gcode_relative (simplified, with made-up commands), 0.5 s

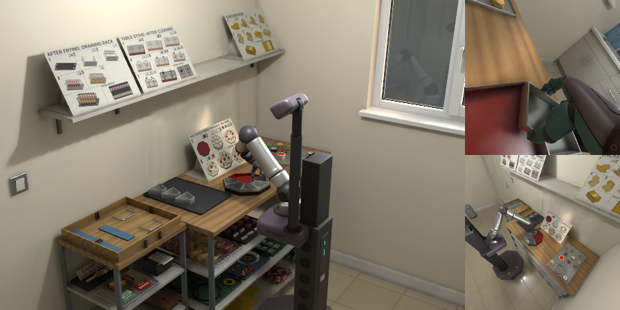R 414 -308 41, -2 1 -100, -74 -67 1, 75, tips 15 2 124, 24 92 125, 7 93 125, -10 42 56, -22 42 51. Base. Camera -1193 2254 1406, 54 -76 -37, -82 -58 0

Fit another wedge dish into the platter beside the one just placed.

G91 G1 X0.0 Y-0.6 Z0.3 A0.0 B0.0 C0.0 S79.2
M100 (thumb) -1.8 -26.8 1.1
M100 (index) 0.8 15.7 -0.2
M100 (middle) -0.5 13.4 0.7
